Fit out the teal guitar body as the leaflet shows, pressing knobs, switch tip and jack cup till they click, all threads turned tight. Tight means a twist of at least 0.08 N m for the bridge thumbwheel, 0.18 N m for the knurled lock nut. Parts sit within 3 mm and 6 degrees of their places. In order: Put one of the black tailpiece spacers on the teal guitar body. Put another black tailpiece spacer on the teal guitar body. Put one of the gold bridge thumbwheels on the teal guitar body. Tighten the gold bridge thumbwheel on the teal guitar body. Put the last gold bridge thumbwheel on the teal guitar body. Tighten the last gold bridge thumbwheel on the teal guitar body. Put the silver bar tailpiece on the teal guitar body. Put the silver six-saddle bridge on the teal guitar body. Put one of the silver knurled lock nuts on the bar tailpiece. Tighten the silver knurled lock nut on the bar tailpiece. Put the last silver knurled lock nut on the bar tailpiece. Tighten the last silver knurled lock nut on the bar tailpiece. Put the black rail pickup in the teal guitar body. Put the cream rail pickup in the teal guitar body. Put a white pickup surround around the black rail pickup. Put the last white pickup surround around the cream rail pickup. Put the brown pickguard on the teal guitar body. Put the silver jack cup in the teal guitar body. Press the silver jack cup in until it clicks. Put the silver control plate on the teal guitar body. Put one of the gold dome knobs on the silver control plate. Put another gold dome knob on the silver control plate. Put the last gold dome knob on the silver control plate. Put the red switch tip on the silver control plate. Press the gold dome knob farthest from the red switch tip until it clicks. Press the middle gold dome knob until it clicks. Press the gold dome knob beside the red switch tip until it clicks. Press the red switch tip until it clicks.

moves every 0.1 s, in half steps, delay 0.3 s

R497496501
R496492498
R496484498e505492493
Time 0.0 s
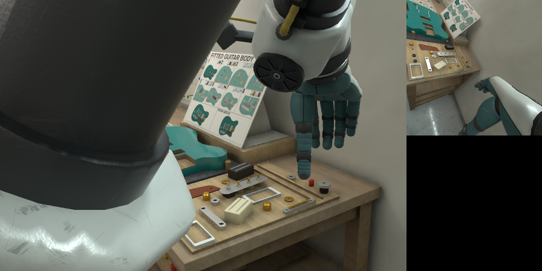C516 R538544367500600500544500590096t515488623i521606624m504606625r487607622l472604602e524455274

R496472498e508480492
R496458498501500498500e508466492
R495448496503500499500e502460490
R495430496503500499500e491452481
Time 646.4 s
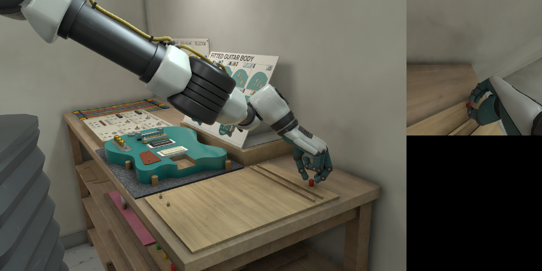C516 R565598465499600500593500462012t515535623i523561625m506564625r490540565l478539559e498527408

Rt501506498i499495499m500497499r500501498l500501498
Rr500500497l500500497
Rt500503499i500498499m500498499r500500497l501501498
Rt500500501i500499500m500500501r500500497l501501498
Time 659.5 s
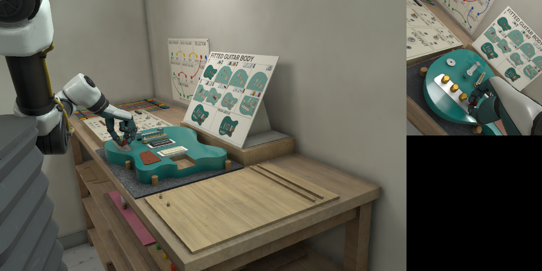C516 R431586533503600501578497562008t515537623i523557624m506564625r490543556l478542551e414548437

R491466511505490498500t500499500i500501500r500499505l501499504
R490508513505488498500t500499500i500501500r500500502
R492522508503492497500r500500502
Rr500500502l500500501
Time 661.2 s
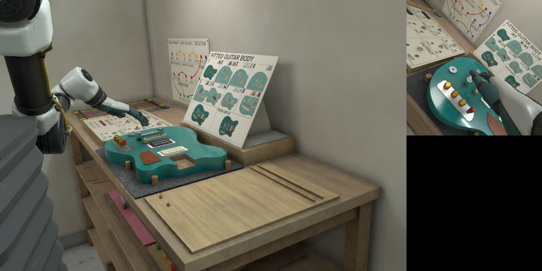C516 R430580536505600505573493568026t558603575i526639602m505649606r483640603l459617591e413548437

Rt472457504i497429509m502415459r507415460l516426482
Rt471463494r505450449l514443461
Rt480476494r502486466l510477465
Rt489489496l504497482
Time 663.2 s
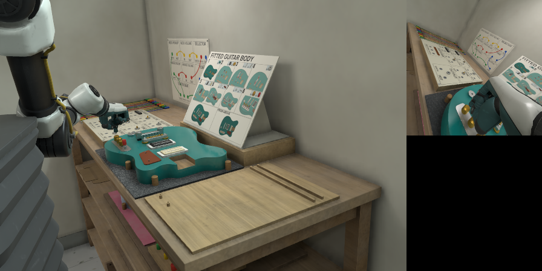C516 R422582553504594534536467587000t521544580i517548624m507543575r490540566l477539560e416549436

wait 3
R498504499
R496512498
R496518498
R499520497
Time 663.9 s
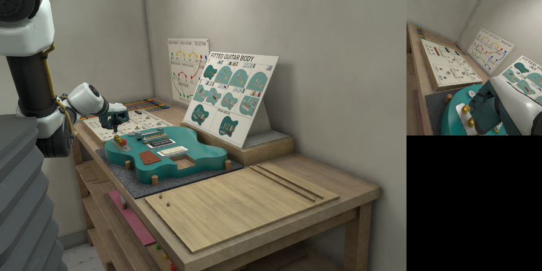C516 R422582553503594534537467587000t521544580i517548624m507543575r490540566l477539560e416549435

R499518497
R497522497
R499526497
R499530497
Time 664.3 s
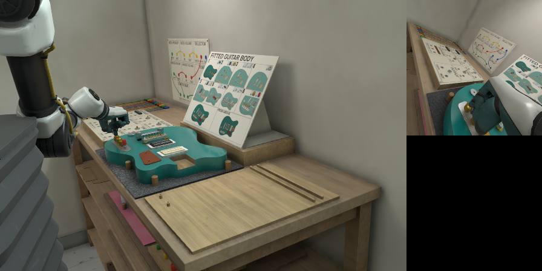C516 R421585553503594535537466587000t521544580i517547624m507543575r490540566l477539560e416549435

R499534497i500501500
R499536497
R500538496i500501500
Ri500503501
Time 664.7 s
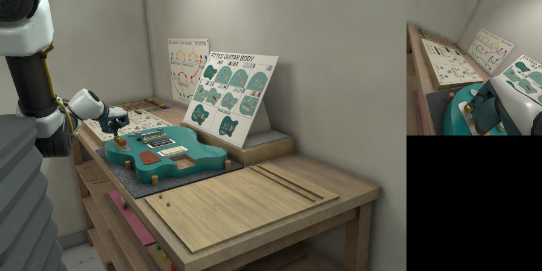C516 R421585553504593536536465586000t521544580i517547624m507543575r490540566l477539560e416549436

Ri499504502
hold
Ri500502501
R499538497i500501500
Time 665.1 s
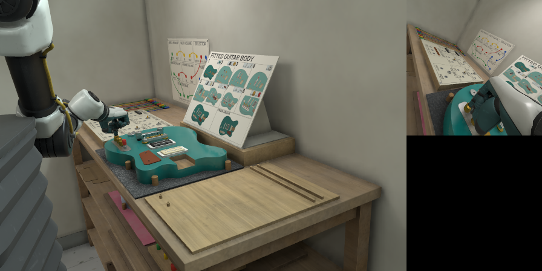C516 R421585553504593537536464586000t521544580i517547624m507543575r490540566l477539560e417549436

hold
hold
R500514496i500502501
R498494495i499504501
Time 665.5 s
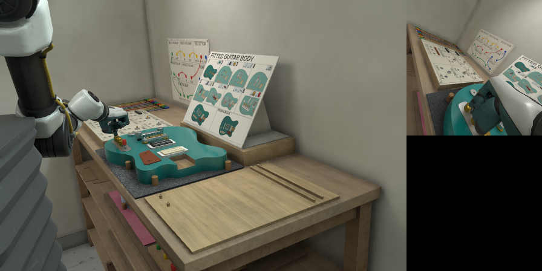C516 R421585553504593537536464586000t521544580i517547624m507543575r490540566l477539560e417549436

R499484497
R502476496i500500499
R512482473
R522490451
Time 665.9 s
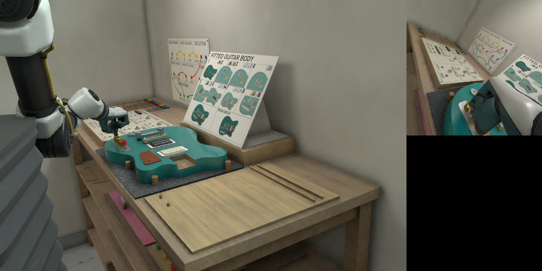C516 R421584553503594534537467587000t521544580i517549625m507543575r490540566l477539560e416550435

R519496456i500502501
R509496480t500501500i500502501
R500500496
R498504499
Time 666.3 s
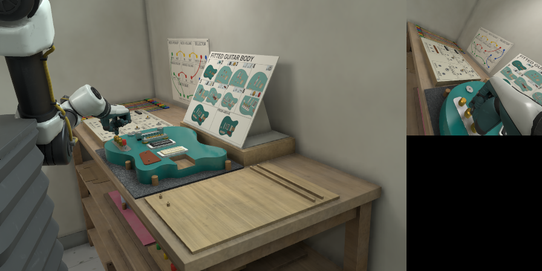C516 R425582546503594534537467587000t521543580i518546624m507543575r490540566l477539560e417553429

R498504499
R499504497
R499508497
R499516497
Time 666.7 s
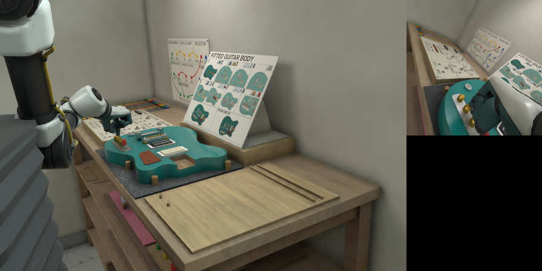C516 R425583546503594534537467587000t521544580i518548625m507543575r490540566l477539560e418553428

R499518497
R497522497
R499528497
R499530497i499500500
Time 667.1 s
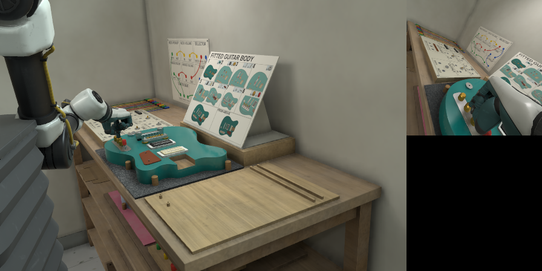C516 R425585546503594535537466587000t521544580i518547624m507543575r490540566l477539560e418553428

R499534497
R499538497
hold
R499540497
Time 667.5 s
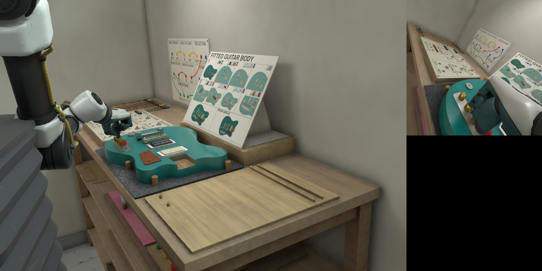C516 R425585546504593537536464586000t521544580i517547624m507543575r490540566l477539560e418553428

hold
hold
R499514497i499502500
R499492497
R500482500
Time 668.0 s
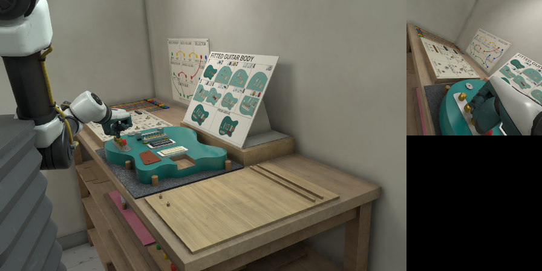C516 R425585546504593537536464586000t521544580i517547624m507543575r490540566l477539560e418553429

R502476495i499503501
R511482470i500502501
R520490450
R519494458i500499500
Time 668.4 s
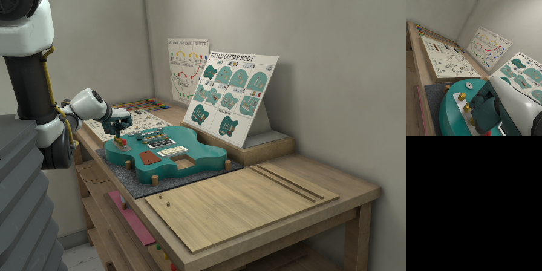C516 R426584546503594534537467587000t521544580i517547624m507543575r490540566l477539560e418554428

R509498480
R502500495
R498504499
hold
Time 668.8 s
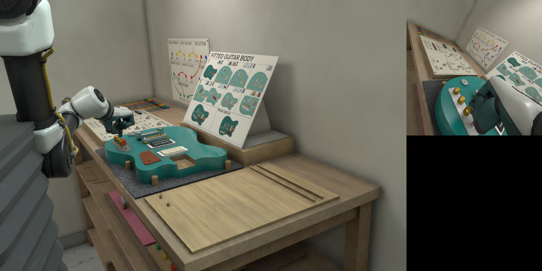C516 R429582539503594534537467587000t521544580i517548625m507543575r490540566l477539560e420556422

R496504498
R497510497
R499516497
R499518497
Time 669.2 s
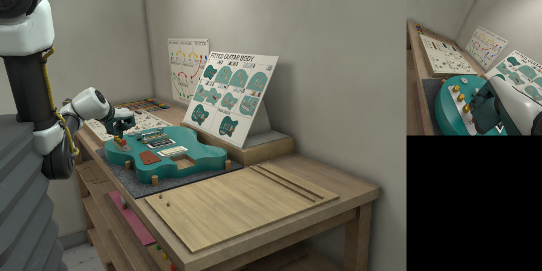C516 R429583539503594534537467587000t521544580i517547624m507543575r490540566l477539560e420556422

R499522497
R499528497i500502501
R498532499i500502501
R499536497
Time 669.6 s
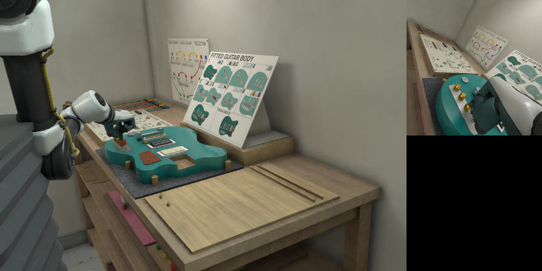C516 R429585539504593535537466587000t521544580i517547624m507543575r490540566l477539560e420557421

R498538499
R498538499
R498540499i499503501
hold
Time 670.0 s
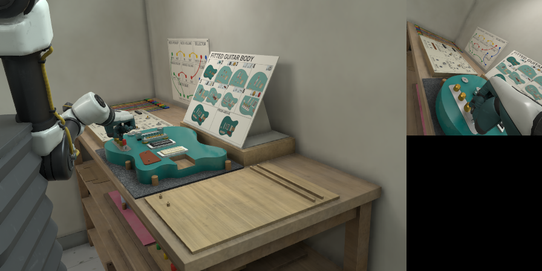C516 R429585539504593537537464586000t521544580i518547624m507543575r490540566l477539560e421557421

hold
R499514497i499504501
R499490497
R500472500
R502458496i499504501
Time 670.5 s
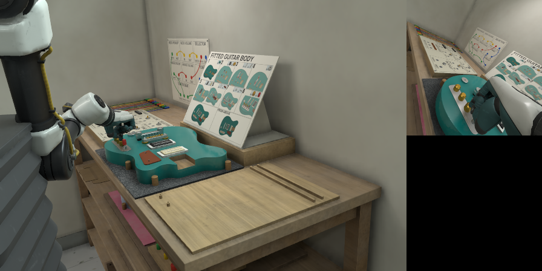C516 R429585538503593536537465586000t521544580i517548625m507543575r490540566l477539560e420557421

R509468474i500502501
R518486453i500501500
R517496457
R509498480i500499500
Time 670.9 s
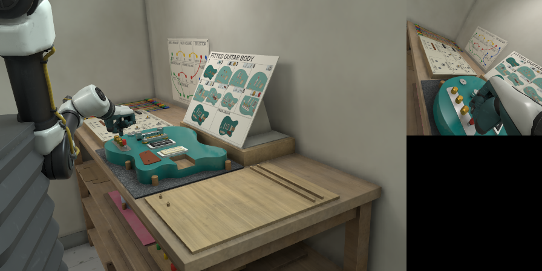C516 R430580537503594534537467587000t521544580i517548625m507543575r490540566l477539560e420557420

R502500495
R500502500
R497502501
R498504499
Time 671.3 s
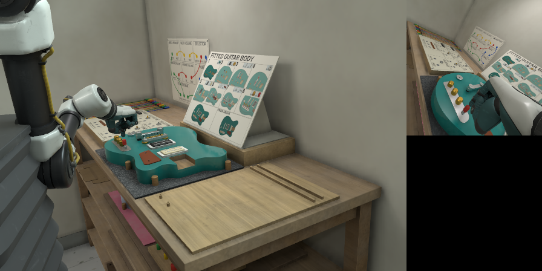C516 R433580531503594534537467587000t521544580i517548625m507543575r490541566l477539560e422558416

R496510498
R499518497
R498522499
R499526497498500499500
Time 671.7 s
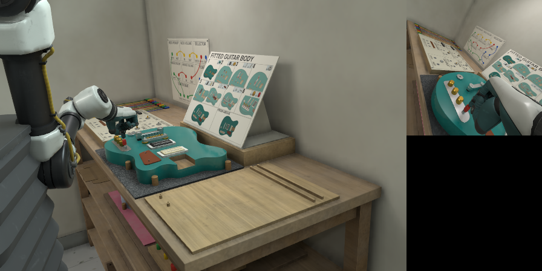C516 R433581532503594534537467587000t521544580i517548624m507543575r490540566l477539560e422559415

R497530497
R498534495
R498538495
R499540497i501496499
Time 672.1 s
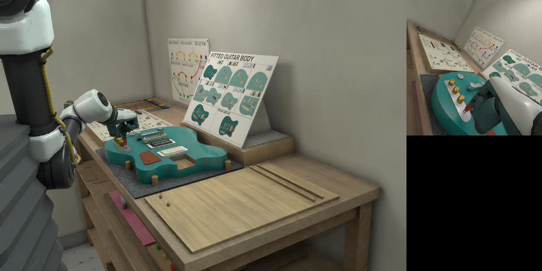C516 R433583532504593536536465586000t521544580i517550625m507543575r490540566l477539560e422559415

R499540497
Ri501495498
R498540495i500495498
Ri500494498
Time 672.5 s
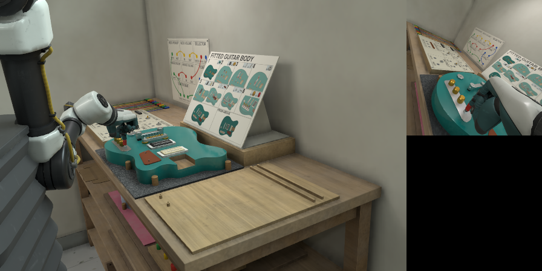C516 R433583532504593537536464586000t521544580i517550625m507543575r490540566l477539560e423559415

R499540493i500497499
Ri500496499
Ri501494498
Ri501496498
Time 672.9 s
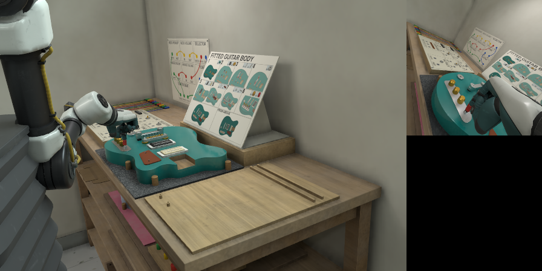C516 R433583533504593537536464586000t521544580i517549625m507543575r490540566l477539560e423559415

R498536495i501495498
R498540495i500496499
R496544494
hold
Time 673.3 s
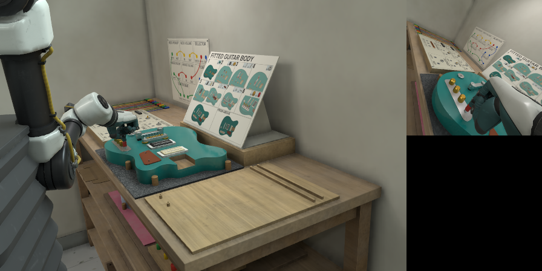C516 R433584532504593537536464586000t521544580i517547624m507543575r490541566l477539560e423559415

hold
hold
R498510495
R498474495
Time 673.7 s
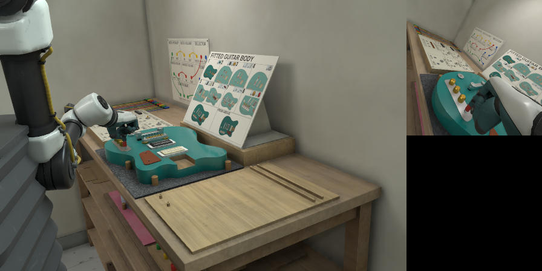C516 R433584532504593538536464586000t521544580i517548625m507543575r490541566l477539560e423559415

R499428497
R498392499i500499500
R495394496
R495416496i500503501
R497450497i500502501
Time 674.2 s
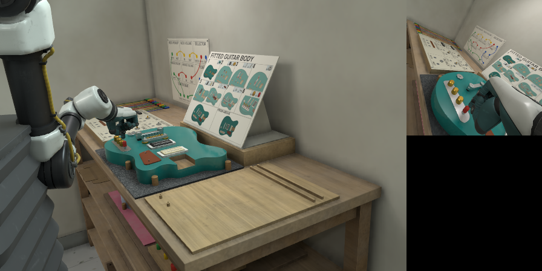C516 R433578532504594534537467587000t521544580i518545623m507543575r490541566l477539560e422558416

R500482500
hold
hold
hold
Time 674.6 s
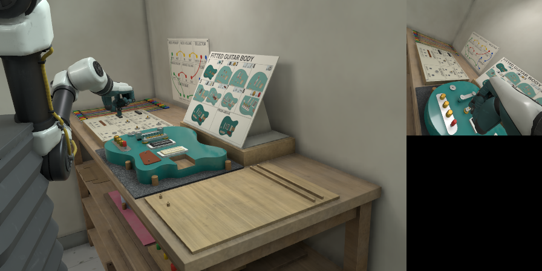C516 R433561531504594534536467587000t521544580i518547624m507543575r490541566l477539560e419556421

hold
hold
R496498498
hold
hold
